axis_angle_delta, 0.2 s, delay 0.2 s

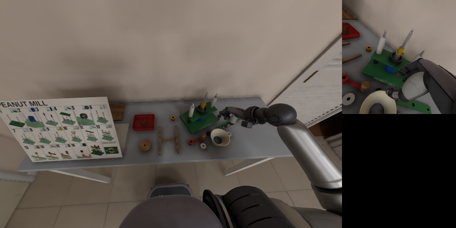R 380 -251 138, -6 35 -93, 99 17 0, 17, tips 13 18 104, 13 60 105, 6 36 63, -8 34 55. Base. Head -4 54. Camera 123 -7 574, 59 -4 -81, -7 -100 0

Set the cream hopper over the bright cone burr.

position: -3.3 -1.5 -6.2; rotation: -0.23 -0.07 0.97 9.1; gripper: 1.7; thumb: 0.0 0.0 0.0; index: -0.1 0.1 0.0; middle: 0.0 0.0 0.0; ring: 0.0 0.0 0.0
base: 0.0 0.0 0.0
